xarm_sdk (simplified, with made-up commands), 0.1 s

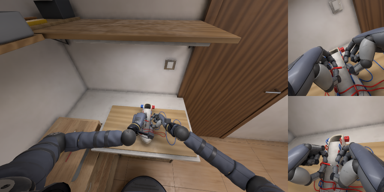R 476 -8 981, 6 81 -59, 100 -8 -2, 5, tips 17 33 106, 18 62 108, 6 43 74, -10 40 66, -22 40 58. L 480 21 984, 40 -29 -87, -91 3 -42, 0, tips 17 -36 106, 19 -53 108, 7 -45 66, -10 -41 59, -22 -40 54. Base. Camera 132 6 1560, 71 6 -70, 8 -100 0
right.set_servo_cartesian([475.6, -8.3, 980.9, -177.8, -53.9, 83.4])
right.set_gripper_position(41)
right.move_thumb(17.5, 32.8, 106.2)
right.move_index(18.3, 61.6, 108.3)
right.move_middle(6.5, 43.5, 74.1)
right.move_ring(-10.0, 40.2, 65.9)
right.move_little(-22.2, 40.3, 58.3)
left.set_servo_cartesian([479.8, 20.5, 983.8, -154.2, -14.6, -98.7])
left.set_gripper_position(0)
left.move_thumb(17.2, -36.0, 105.9)
left.move_index(19.0, -53.0, 107.8)
left.move_middle(6.8, -44.6, 66.0)
left.move_ring(-10.2, -40.7, 59.1)
left.move_little(-21.5, -40.3, 53.6)
base.move(0.0, 0.0, 0.0)

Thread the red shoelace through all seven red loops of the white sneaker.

right.set_servo_cartesian([477.9, -15.2, 970.3, -177.8, -53.9, 83.1])
right.set_gripper_position(42)
right.move_thumb(17.5, 32.5, 106.6)
right.move_index(18.2, 61.5, 108.2)
right.move_middle(6.5, 43.6, 73.7)
right.move_ring(-10.0, 40.3, 65.5)
right.move_little(-21.6, 39.9, 58.8)
left.set_servo_cartesian([482.0, 19.8, 973.0, -154.9, -14.1, -99.6])
left.move_thumb(17.5, -38.7, 104.8)
left.move_index(19.2, -51.1, 106.7)
left.move_middle(6.7, -44.0, 66.3)
left.move_ring(-10.4, -41.0, 58.9)
left.move_little(-21.1, -40.3, 53.4)
